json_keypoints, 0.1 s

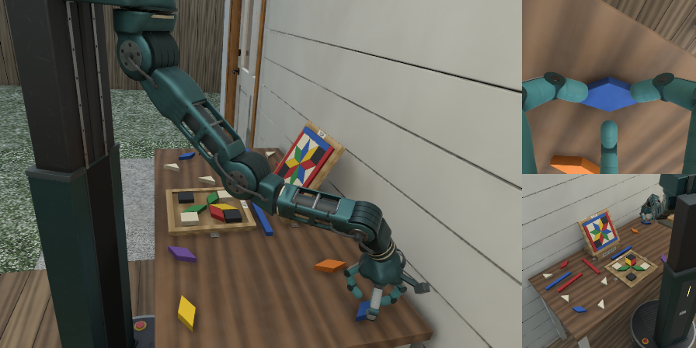R 647 -138 843, 0 0 -100, -95 -32 0, 47, tips 0 -32 137, 27 16 137, -28 16 137. Base. Camera 420 -783 1431, -7 91 -42, 99 12 9
{"arm": {"points": [646.9, -137.9, 962.9, 678.6, -127.1, 843.0, 615.5, -148.8, 842.9], "thumb": [0.0, -31.6, 136.8], "index": [27.4, 15.8, 136.9], "middle": [-27.5, 15.9, 137.0]}, "base": [0.0, 0.0, 0.000]}

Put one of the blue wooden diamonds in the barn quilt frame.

{"arm": {"points": [647.8, -137.4, 951.8, 677.3, -127.2, 831.8, 618.4, -147.5, 831.8], "thumb": [0.0, -30.6, 135.8], "index": [24.4, 13.8, 134.9], "middle": [-25.6, 14.9, 136.0]}, "base": [0.1, 0.0, 0.000]}
